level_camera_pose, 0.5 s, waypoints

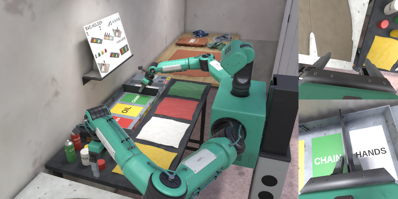R -87 879 1805, -46 87 17, 35 0 94, 28. L -193 695 797, 0 100 0, 36 0 93, 110. Base. Camera 922, -1 47 88, 100 3 0
R478720701454587517535500594028 L452674449500600500536500593110 B500500500

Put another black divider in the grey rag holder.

R480702701453586517535500594028 L452673449
